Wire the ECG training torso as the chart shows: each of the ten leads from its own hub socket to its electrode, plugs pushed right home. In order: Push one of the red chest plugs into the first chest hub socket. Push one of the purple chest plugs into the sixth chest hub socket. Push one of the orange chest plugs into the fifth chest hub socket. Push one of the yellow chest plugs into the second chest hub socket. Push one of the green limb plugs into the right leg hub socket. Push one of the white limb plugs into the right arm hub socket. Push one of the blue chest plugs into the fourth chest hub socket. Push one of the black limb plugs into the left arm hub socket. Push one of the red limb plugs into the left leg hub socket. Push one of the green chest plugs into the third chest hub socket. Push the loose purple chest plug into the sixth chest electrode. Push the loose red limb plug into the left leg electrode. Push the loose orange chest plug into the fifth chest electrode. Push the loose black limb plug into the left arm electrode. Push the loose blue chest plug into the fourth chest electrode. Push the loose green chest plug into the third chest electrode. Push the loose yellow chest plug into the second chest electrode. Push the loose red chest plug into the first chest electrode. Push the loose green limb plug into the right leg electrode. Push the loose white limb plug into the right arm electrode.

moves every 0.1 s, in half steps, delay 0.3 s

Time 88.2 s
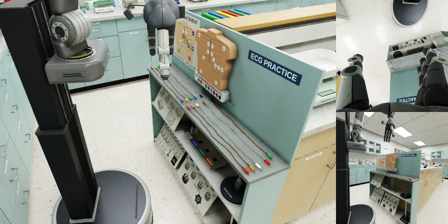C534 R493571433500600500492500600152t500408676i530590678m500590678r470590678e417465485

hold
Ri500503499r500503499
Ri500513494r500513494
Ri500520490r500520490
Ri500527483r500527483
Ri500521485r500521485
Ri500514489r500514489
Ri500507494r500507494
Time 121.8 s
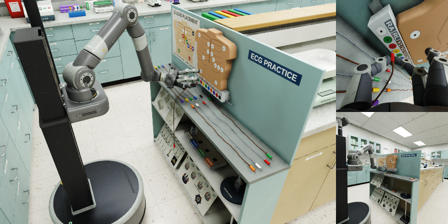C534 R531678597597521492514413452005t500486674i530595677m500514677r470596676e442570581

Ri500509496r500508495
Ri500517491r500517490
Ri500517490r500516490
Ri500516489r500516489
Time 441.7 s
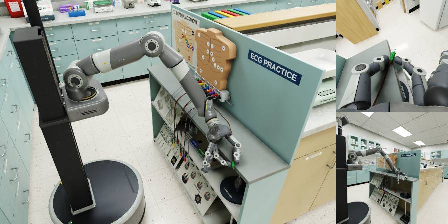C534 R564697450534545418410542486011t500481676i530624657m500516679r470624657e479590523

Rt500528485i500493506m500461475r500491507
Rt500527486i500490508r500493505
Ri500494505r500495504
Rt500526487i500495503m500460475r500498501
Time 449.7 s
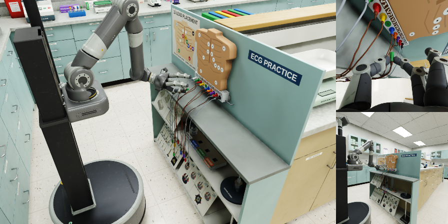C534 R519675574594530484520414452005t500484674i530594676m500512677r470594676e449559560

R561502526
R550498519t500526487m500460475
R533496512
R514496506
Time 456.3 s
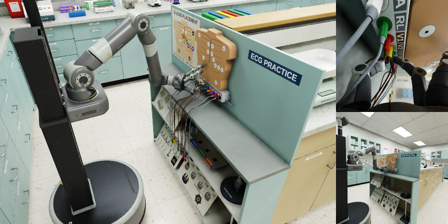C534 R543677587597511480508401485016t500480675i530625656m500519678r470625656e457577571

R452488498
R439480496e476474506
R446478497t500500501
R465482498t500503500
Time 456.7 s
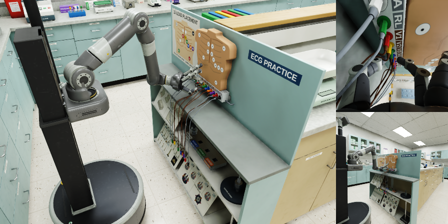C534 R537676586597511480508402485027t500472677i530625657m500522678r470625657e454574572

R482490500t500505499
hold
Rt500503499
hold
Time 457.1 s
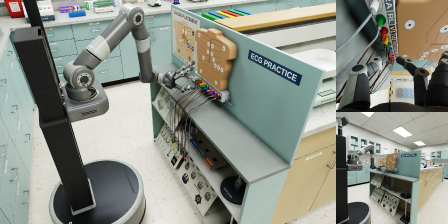C534 R528672586598511480508401485025t500474677i530625657m500521678r470625657e450570573

B499500500
R499500498 B491500499
B476500497
B462500495
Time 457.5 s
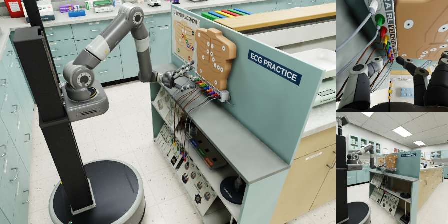C534 R528672586597510480507401485022t500476676i530625657m500521678r470625657e450570573

B454500494
B455500494
B464500494
B478500496
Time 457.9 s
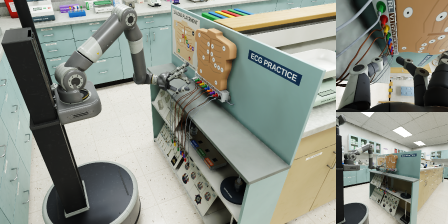C534 R515672577597510479507401485022t500476676i530625657m500521678r470625657e437570566

hold
hold
hold
hold
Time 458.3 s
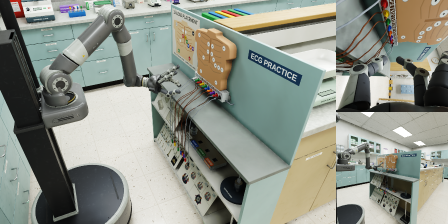C534 R506672571597510478507401484022t500476676i530625657m500521678r470625657e428570560

R495504498495496503500
R491514496488492507500
R485520490481488508500
R482524487476484510500
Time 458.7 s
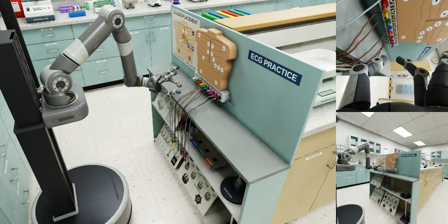C534 R506672571597511479508401486022t500476676i530625657m500521678r470625657e429570560

R482526487473480512500
R482528487471480513500
R479528486471480513500
R480528488471480513500
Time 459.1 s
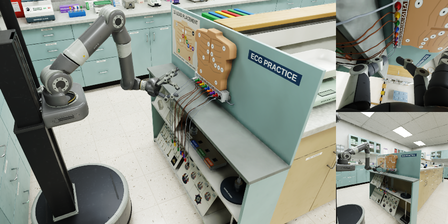C534 R503677569598515488516401505022t500476676i530625657m500521678r470625657e430570559

R482526487471480513500
R482526487471480513500
R480526488472482515500e506494481
R480526488472482515500
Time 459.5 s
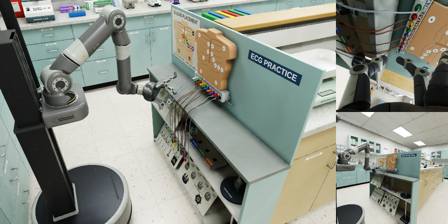C534 R498684567597523499522408531022t500476676i530625657m500521678r470625657e431570557

R483526489471480513500
R482526487471480513500
R480528488473480514500
R481528490473480514500
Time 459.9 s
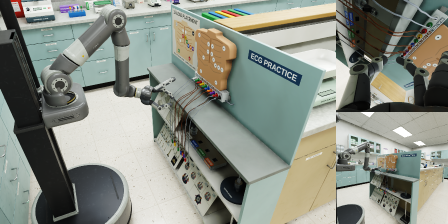C534 R494690564594533506525420555022t500476676i530625657m500521678r470625657e432569554

R483530489471480513500
R484532490473478512500
R488536490474476511500
R493540490476474510500
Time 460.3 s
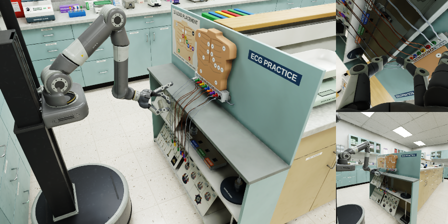C534 R489698562588545513520439577022t500476676i530625657m500521678r470625657e431568553

R496542493478474509500
R498544496479472511500
R500546496481470510500
R502546495481468510500
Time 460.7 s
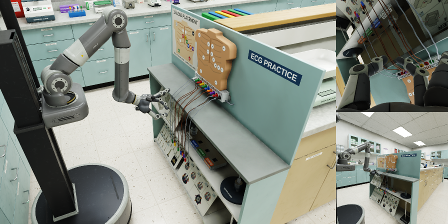C534 R488706560582553519509454588022t500476676i530625657m500521678r470625657e434570553

R501546497480468508500
R501546497481470508500
R503546496482470509500
R504546495481470510500
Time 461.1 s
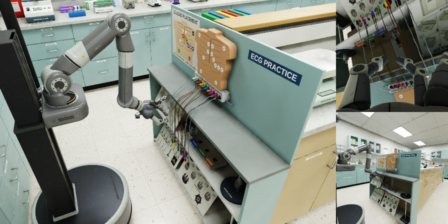C534 R488716560573562529490469594022t500476676i530625657m500521678r470625657e438575553

R501546497480470508500
R502546499480470508500
R504548498481470510500
R504552498482468509500
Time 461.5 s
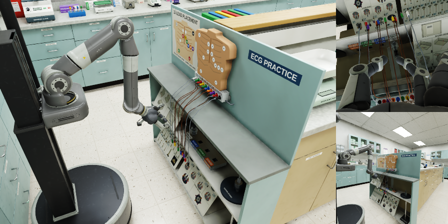C534 R488727559561571534469482593022t500476676i530625657m500521678r470625657e441581554

R507562501481468508500
R511574503480470506500
R517584507482472505500
R520588508484476504500
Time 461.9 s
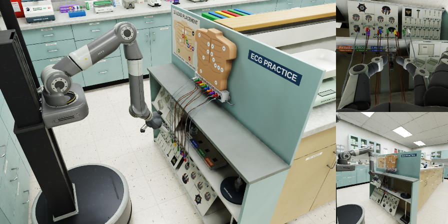C534 R489740559548580537447493585022t500476676i530625657m500521678r470625657e444589557

R519574506489482501500
R512552505494488501500
R505526502
hold
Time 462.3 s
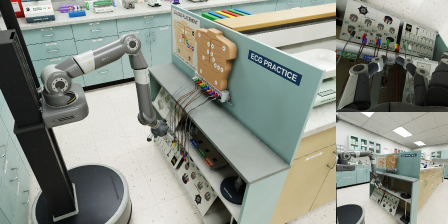C534 R493758561539585535432501574022t500476676i530625657m500521678r470625657e447606561

hold
hold
hold
R508508489499502498500
R514520475499504498500
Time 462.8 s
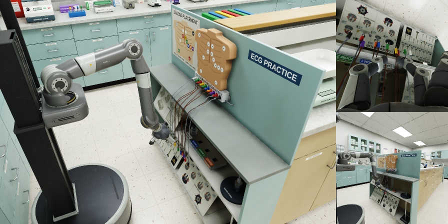C534 R493762561538586535431501572022t500476676i530625657m500521678r470625657e447609561

R523532458500508500500
R530538446500512500500
R535546437500512500500
R535548434500512500500
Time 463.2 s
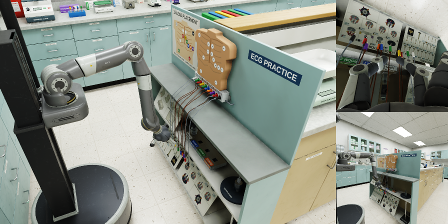C534 R497766556540585533433502575022t500476676i530625657m500521678r470625657e450613558

R535546437500514500500
R532542440500512500500
R525534453499510498500
R517522468499508498500
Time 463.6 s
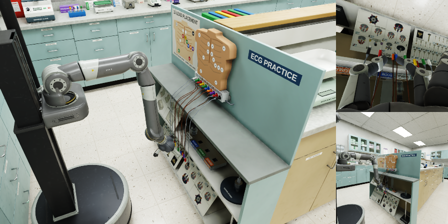C534 R505778540543586529442501581022t500476676i530625657m500521678r470625657e455624549

R509510486
hold
R499500498
hold
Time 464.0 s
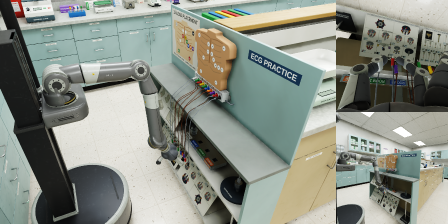C534 R509782534545585527446502584022t500476676i530625657m500521678r470625657e457630544

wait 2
R514504501
R529508503
R531508504498500501500
R528506506
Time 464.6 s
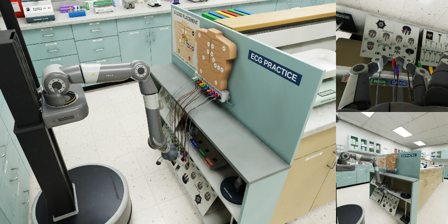C534 R510782534545585527446502584022t500476676i530625657m500521678r470625657e457631544

R523502510
R520500512
R515500515
R507500517
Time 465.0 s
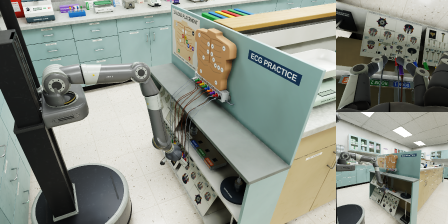C534 R516784536544586526445503584022t500476676i530625657m500521678r470625657e458633543

R503500519
R499500519
R497500520
R499498516
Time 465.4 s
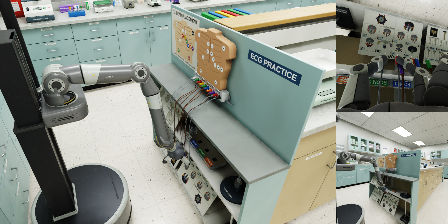C534 R518784539544586526446503584022t500476676i530625657m500521678r470625657e457633544

R501498511
R500500504
hold
hold
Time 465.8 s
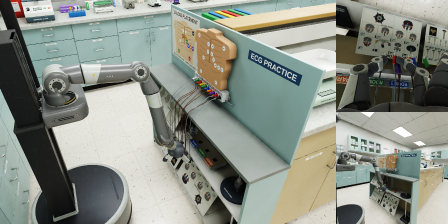C534 R518783542544586526446503584022t500476676i530625657m500521678r470625657e456633546

hold
hold
hold
hold
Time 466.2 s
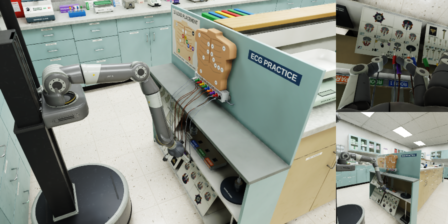C534 R518784543544586526446503584022t500476676i530625657m500521678r470625657e456633546

hold
hold
hold
hold
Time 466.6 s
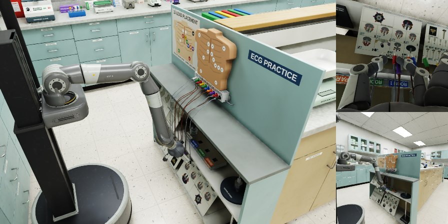C534 R518784543544586526446503584022t500476676i530625657m500521678r470625657e456633546

hold
hold
hold
hold
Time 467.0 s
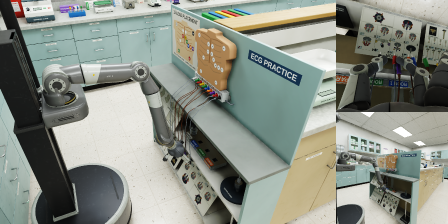C534 R518784543544586526446503584022t500476676i530625657m500521678r470625657e456633546

hold
R496496500t500505500m500495500
R494494501
R492492502t500505500m500495500
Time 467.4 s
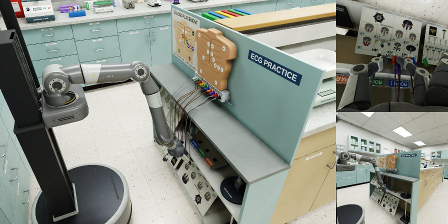C534 R518784543544586526446503584022t500476676i530625657m500521678r470625657e456633546

R492492502t500505500m500495500
R492490502t500505500m500495500
R492492502t500505500m500495500
Rt500505500m500495500
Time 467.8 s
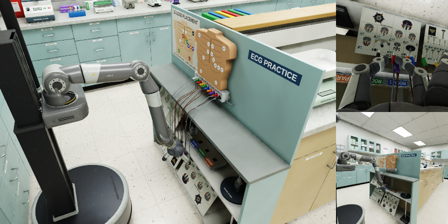C534 R516782543544586526446503584012t500481676i530625657m500516678r470625657e456631547

Rt500505500m500495500
R500500500t500505500m500495500
Rt500503499m500495498
Rt500512495i500497503m500481491r500495504
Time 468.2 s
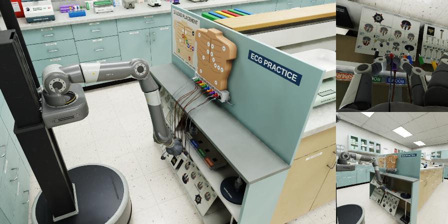C534 R515781543544586526446503584000t500487676i530625657m500510678r470625657e456630548

Rt500508496i500492507m500487494r500493506
Rt500503499i500492507m500495498r500493506
Rt500502499i500492507r500492506
Ri500496503m500496498r500492506
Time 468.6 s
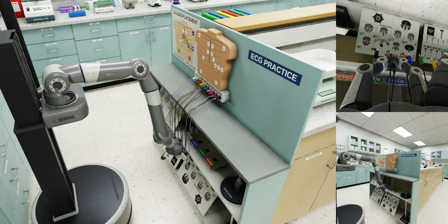C534 R515781543544586526446503584000t500489676i530623658m500507678r470622659e456630548

Rt500502499i500499501
Rr500495503
Ri500499500m500496498r500498501
Rt500498499i500501499m500500499r500503498
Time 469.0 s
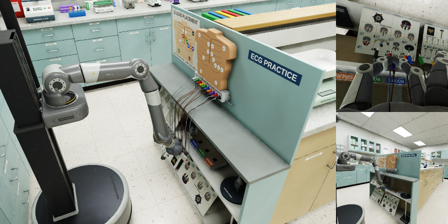C534 R515781543544586526446503584000t500489676i530614666m500508678r470613666e456630548

Rt500492500i500507494m500508500r500511492
Rt500488500i500510492m500513500r500514489
Rt500489500i500508493m500512500
Rt500493500
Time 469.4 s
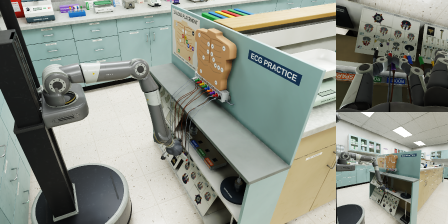C534 R515781543544586526446503584000t500487675i530615665m500509678r470612667e456630548

Rt500497500
hold
hold
hold
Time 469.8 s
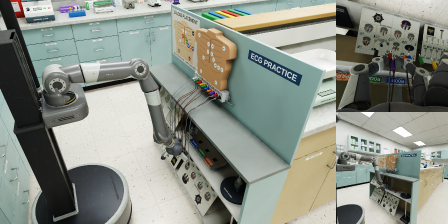C534 R515781543544586526446503584022t500476676i530624657m500521678r470624657e456630548

hold
hold
R496498497
R485496490
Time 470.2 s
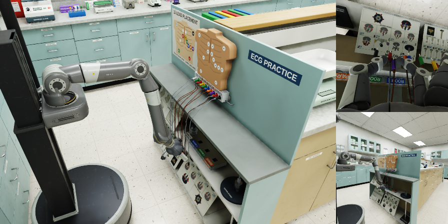C534 R515781543544586526446503584022t500476676i530625657m500522678r470624657e456630548

R473494483
R464492478
R458490479
R457484496502496499500
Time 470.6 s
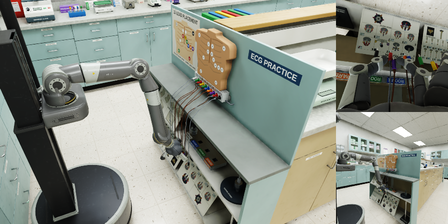C534 R513780542544586526446503584023t500476676i530625657m500522678r470624657e456629548

R456476516502492499500
R461466546500488500500
R467456571500484500500
R470454581500484500500
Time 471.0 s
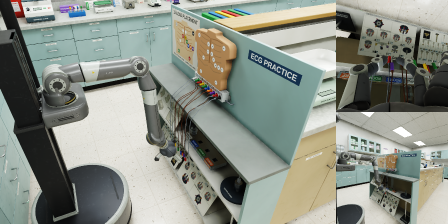C534 R503777539544585527444502583023t500476676i530625657m500522678r470624657e455624550

R471458578501484502500
R477466564501488502500
R486476541501492502500
R493488522
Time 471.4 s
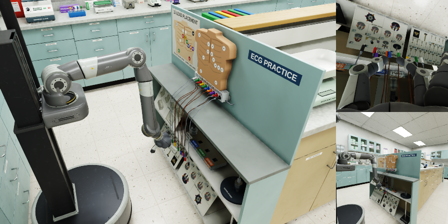C534 R495767557540585533434502575023t500476676i530625657m500522678r470624657e449614559

R498498505500498500500
R500500500
hold
hold
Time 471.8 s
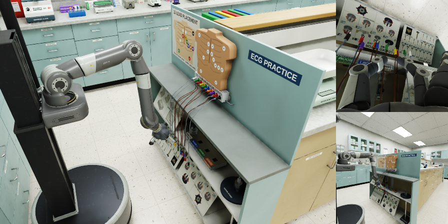C534 R493764563539585535431502572023t500476676i530625657m500522678r470624657e447610562

hold
R508508489500502500500
R514516475500504500500
R522526457500508500500
R529534444500512500500
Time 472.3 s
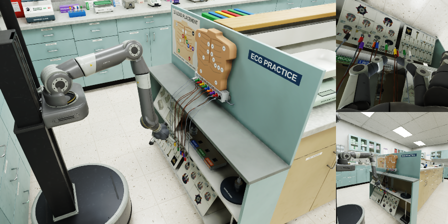C534 R493764562539585535431502572023t500476676i530625657m500522678r470624657e448611562

R535540437500514500500
R537544433500514500500
R535542434500512500500
R532536440500512500500
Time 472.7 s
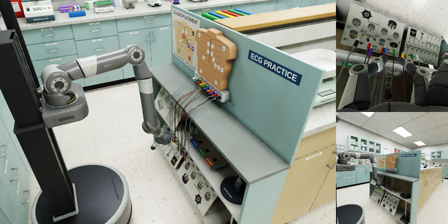C534 R499770552541586532436502577023t500476676i530625657m500522678r470624657e452619555

R523528454500510500500
R515520469500506500500
R508510485500504500500
hold
